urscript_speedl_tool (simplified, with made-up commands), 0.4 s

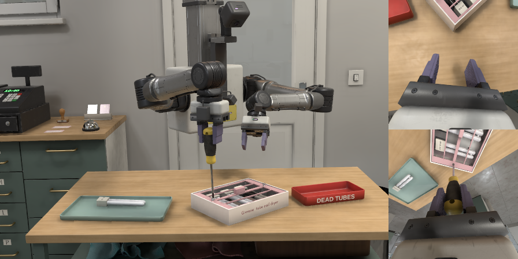R 36 271 1237, 0 100 0, 87 0 -49, 31. L 194 370 1553, -19 76 -62, -96 -1 28, 56. Base. Camera 496, -1 19 98, 100 3 0

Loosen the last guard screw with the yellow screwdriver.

right: speedl(in_tool([0.005, -0.001, 0.001, 0.01, -0.01, 1.99]), a=5)
right: rq_move(197)
left: speedl(in_tool([0.000, 0.000, 0.000, 0.00, 0.00, 0.00]), a=5)
left: rq_move(102)
set_base([0.000, 0.000, 0.000])
